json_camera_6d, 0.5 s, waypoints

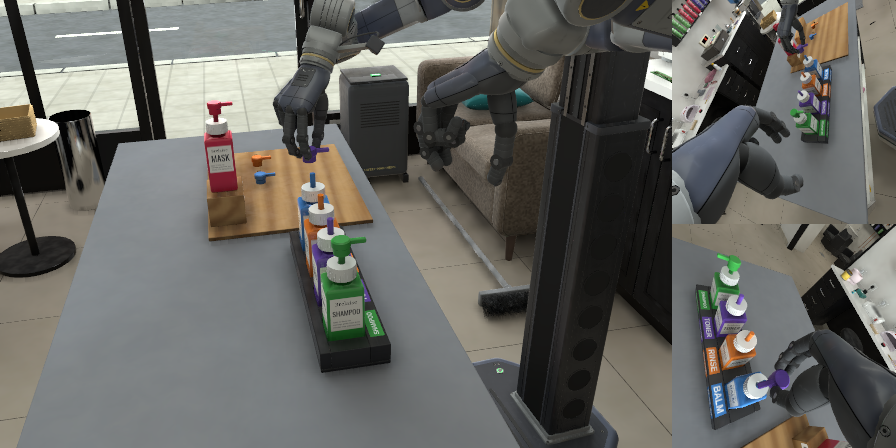R -47 -132 1127, 3 89 46, -53 41 -74, 21, tips 15 28 124, 24 64 125, 6 65 125, -10 43 56, -22 42 51. L 144 -66 706, 3 89 46, 70 31 -64, 54, tips 16 -12 125, 24 -82 126, 6 -81 125, -10 -40 66, -22 -39 60. Base. Camera 627, -3 -88 -46
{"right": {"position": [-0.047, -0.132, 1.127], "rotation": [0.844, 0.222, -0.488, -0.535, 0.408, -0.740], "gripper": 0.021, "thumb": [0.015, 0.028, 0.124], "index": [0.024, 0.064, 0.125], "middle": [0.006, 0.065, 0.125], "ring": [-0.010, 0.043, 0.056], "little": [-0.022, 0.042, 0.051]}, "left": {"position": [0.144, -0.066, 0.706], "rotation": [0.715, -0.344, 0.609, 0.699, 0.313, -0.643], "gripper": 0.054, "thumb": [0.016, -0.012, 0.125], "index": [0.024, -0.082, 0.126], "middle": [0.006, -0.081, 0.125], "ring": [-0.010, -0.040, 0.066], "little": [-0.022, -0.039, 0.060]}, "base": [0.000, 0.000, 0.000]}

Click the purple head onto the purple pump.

{"right": {"position": [-0.022, -0.078, 1.026], "rotation": [0.844, 0.221, -0.488, -0.535, 0.404, -0.742], "gripper": 0.006, "thumb": [0.016, 0.038, 0.121], "index": [0.023, 0.059, 0.124], "middle": [0.005, 0.060, 0.123], "ring": [-0.010, 0.043, 0.055], "little": [-0.021, 0.041, 0.051]}, "left": {"position": [0.144, -0.065, 0.706], "rotation": [0.715, -0.345, 0.608, 0.699, 0.314, -0.643], "gripper": 0.054, "thumb": [0.015, -0.012, 0.125], "index": [0.024, -0.082, 0.126], "middle": [0.005, -0.081, 0.125], "ring": [-0.010, -0.040, 0.066], "little": [-0.021, -0.039, 0.060]}, "base": [0.000, 0.000, 0.000]}
